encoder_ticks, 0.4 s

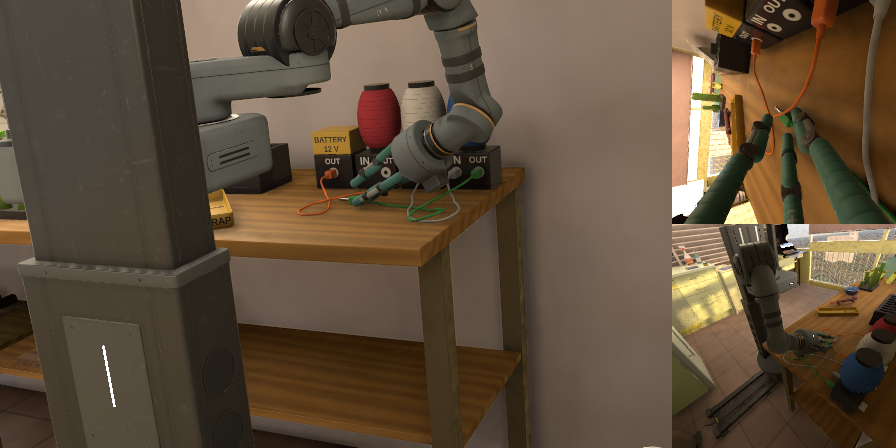R joints 65 -43 73 94 -85 -74 -114, 527 -28 806, 19 85 -50, 79 -43 -44, 33. Torso joints 741. Base. Camera -817 -718 1127, 85 48 -24, 47 -88 -10
2784,1558,2873,3121,1076,1201,750,33,741,0,0,2048

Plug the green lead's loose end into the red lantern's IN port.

2780,1549,2875,3128,1091,1210,739,33,741,0,0,2048
